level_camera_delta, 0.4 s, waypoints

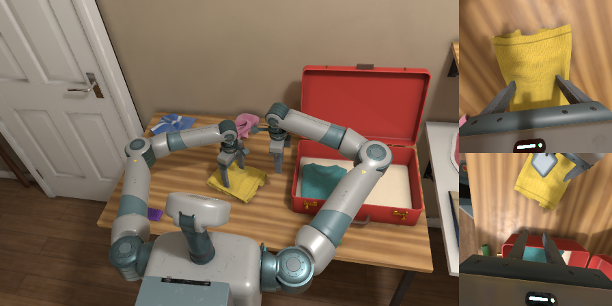R 65 1139 1009, 0 100 0, 25 0 97, 40. L -124 1268 1088, -1 100 -1, -55 -2 -83, 108. Base. Camera 2050, -8 72 69, 99 11 0

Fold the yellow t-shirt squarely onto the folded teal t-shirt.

R500500500 L499503489500538500501
